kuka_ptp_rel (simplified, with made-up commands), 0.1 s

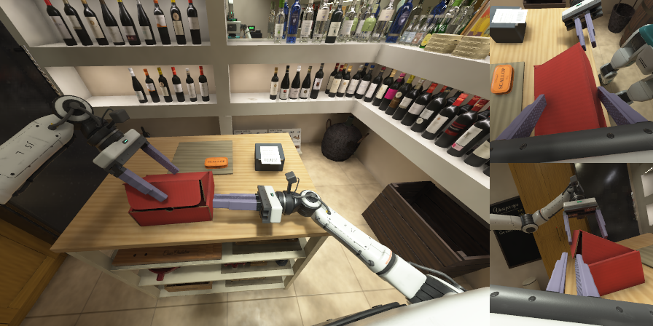R joints 8 32 -26 104 -57 48 -61, 430 -11 119, 22 97 7, 89 -17 -42, 17. L joints 71 32 -56 69 -78 97 -62, 521 124 135, -21 -55 -81, -97 18 13, 109. Torso joints 387. Base. Head -14 42. Camera 150 -21 503, 72 -18 -67, -24 -97 0

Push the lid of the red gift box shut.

R: PTP_REL {A1 -0.09, A2 0.05, A3 0.08, A4 0.06, A5 0.05, A6 0.04, A7 -0.05}
L: PTP_REL {A1 0.01, A2 -0.13, A3 -0.05, A4 -0.26, A5 -0.08, A6 -0.05, A7 -0.17}
L: GRIP(95.0)
